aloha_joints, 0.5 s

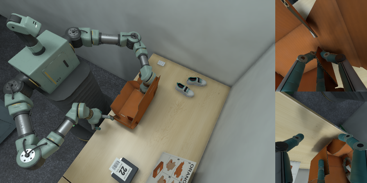R joints 89 36 -102 131 89 -81 31, 410 -74 108, 23 25 -94, -7 97 24, 105, tips 0 -60 147, 52 30 146, -52 30 147. L joints 75 41 -86 85 115 -107 -11, 525 266 45, -8 3 -100, -2 100 3, 0, tips 0 7 145, 5 -7 146, -4 -6 144. Torso joints 364. Base. Camera 803 -212 1111, -28 38 -88, 85 53 -4
[1.317, 0.717, -1.500, 1.492, 2.013, -1.859, -0.186, 0.00, 0.000, 0.007, 0.145, 0.005, -0.007, 0.146, -0.004, -0.006, 0.144, 1.561, 0.622, -1.783, 2.283, 1.548, -1.415, 0.542, 0.74, 0.000, -0.060, 0.147, 0.052, 0.030, 0.146, -0.052, 0.030, 0.147, 0.364, 0.000, 0.000, 0.000]

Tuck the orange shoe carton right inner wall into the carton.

[1.290, 0.705, -1.502, 1.467, 1.990, -1.841, -0.208, 0.19, 0.000, -0.016, 0.130, -0.021, 0.013, 0.122, 0.021, 0.012, 0.122, 1.467, 0.276, -1.904, 2.366, 1.162, -1.806, 1.131, 0.74, 0.000, -0.060, 0.146, 0.052, 0.030, 0.146, -0.053, 0.030, 0.147, 0.364, 0.000, 0.000, -0.001]
